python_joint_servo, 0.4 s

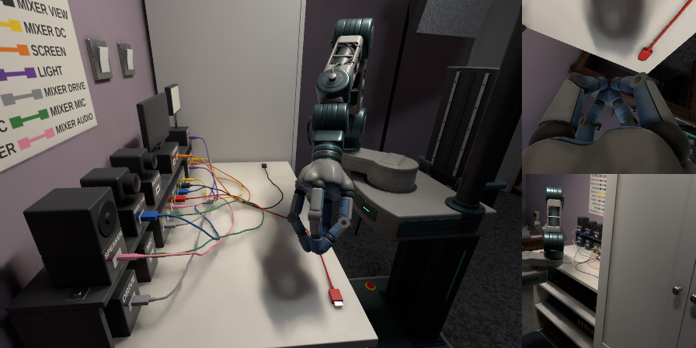R joints 45 -103 15 118 -8 4 -85, 407 344 123, 24 65 -72, -86 48 15, 4, tips 0 -16 158, 16 0 157, 0 7 157, -9 0 158. Torso joints 543. Base. Camera 553 721 430, -10 -91 -40, -99 10 1
arm.servo_j([0.789, -1.805, 0.262, 2.056, -0.143, 0.064, -1.490])
arm.gripper.move(0.004)
arm.move_thumb(0.000, -0.016, 0.158)
arm.move_index(0.016, 0.000, 0.157)
arm.move_middle(0.000, 0.007, 0.157)
arm.move_ring(-0.009, 0.000, 0.158)
torso.move(0.543)
base.move(0.000, 0.000, 0.000)

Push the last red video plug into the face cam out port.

arm.servo_j([0.799, -1.770, 0.265, 2.107, -0.319, 0.078, -1.783])
arm.gripper.move(0.000)
arm.move_index(0.015, 0.000, 0.157)
arm.move_middle(0.000, -0.039, 0.109)
arm.move_ring(0.039, 0.000, 0.109)
